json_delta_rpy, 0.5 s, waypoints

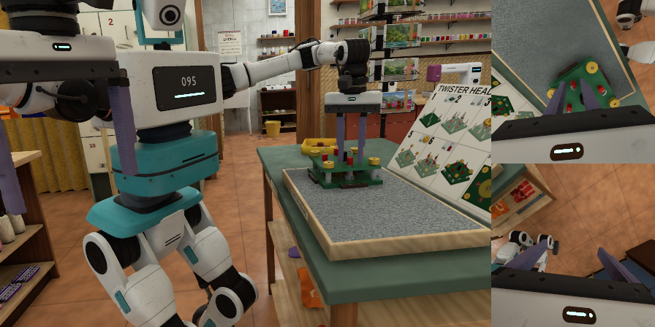R 330 -386 218, 0 0 -100, 0 -100 0, 128. L 469 233 106, 0 0 -100, -98 -21 0, 35. Base. Camera 707 -564 333, -56 78 -28, 82 57 -6

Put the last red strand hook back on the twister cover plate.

{"left": {"position": {"x": -10.6, "y": 6.3, "z": 66.7}, "grip": 0.59}}
